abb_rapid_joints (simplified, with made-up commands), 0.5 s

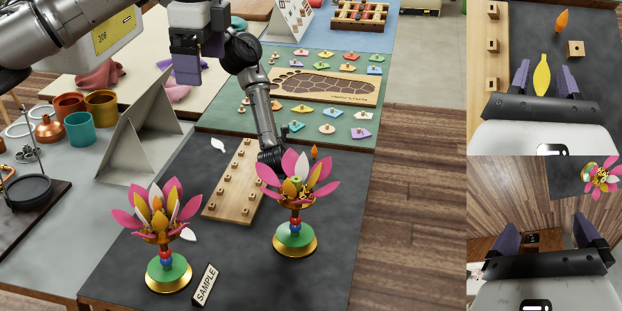R joints 111 64 -86 101 104 -110 40, 469 -389 650, 0 0 -100, 0 100 0, 94. L joints 50 10 -111 52 35 -93 -29, 486 226 49, 14 80 -58, 98 -18 0, 47. Torso joints 554. Base. Camera 761 -1086 975, -28 79 -55, 95 31 -5
T_ROB_R: MoveAbsJ [111.1,64.3,-86.2,101.2,104.0,-110.4,39.7], v10, fine, tool0;
T_ROB_R: g_MoveTo 94.0;
T_ROB_L: MoveAbsJ [49.7,9.7,-110.8,51.8,35.5,-92.5,-29.0], v10, fine, tool0;
T_ROB_L: g_MoveTo 47.3;
Set_torso [554.1];
Set_base [0.0,0.0,0.0];

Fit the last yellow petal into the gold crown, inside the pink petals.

T_ROB_R: MoveAbsJ [111.1,64.3,-86.2,101.2,104.0,-110.3,39.7], v10, fine, tool0;
T_ROB_L: MoveAbsJ [47.3,6.3,-110.5,43.3,35.1,-88.9,-30.2], v80, fine, tool0;
Set_base [0.1,0.0,0.0];
